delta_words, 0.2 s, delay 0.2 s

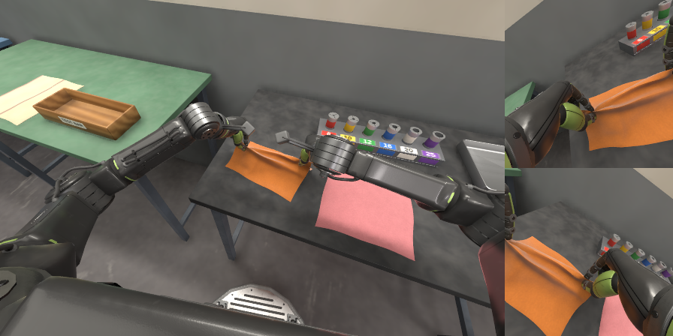R 150 465 389, -13 98 16, 34 -11 93, 0, tips 16 39 124, 17 54 125, 6 45 64, -10 42 57, -22 42 52. L -26 465 453, 20 98 4, -34 11 -93, 0, tips 15 -38 124, 17 -53 125, 6 -45 64, -10 -43 57, -22 -41 52. Base. Head 10 52. Camera 542, 0 79 61, 100 0 0

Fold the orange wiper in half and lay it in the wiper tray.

R up 48t500506498i500495499m500500500r500500500l501499500 L up 48 near 1t501494498i501505498m500500500r500500500l500500500 B500500500
